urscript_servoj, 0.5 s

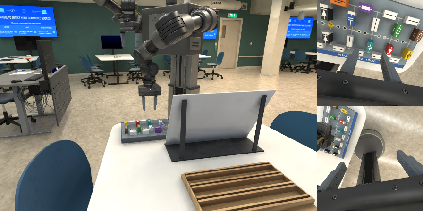R joints 119 14 -80 143 -76 30 -135, 301 -100 455, 0 0 -100, 0 -100 0, 110. L joints 83 12 -119 117 -65 -20 66, 365 111 135, 1 0 -100, 79 -61 0, 47. Torso joints 834. Base. Camera 1064 794 479, -71 -63 -32, -66 75 0
servoj([2.0756, 0.2507, -1.3965, 2.5027, -1.3193, 0.5201, -2.3481]) # right
rq_move(0) # right
servoj([1.4500, 0.2030, -2.0851, 2.0506, -1.1340, -0.3531, 1.1487]) # left
rq_move(146) # left
set_torso([0.834])
set_base([0.000, 0.000, 0.0000])

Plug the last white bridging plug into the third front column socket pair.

servoj([2.0759, 0.2497, -1.3963, 2.5019, -1.3192, 0.5204, -2.3477]) # right
servoj([1.5787, 0.1777, -1.9862, 1.9654, -1.1822, -0.1541, 1.1049]) # left
rq_move(0) # left
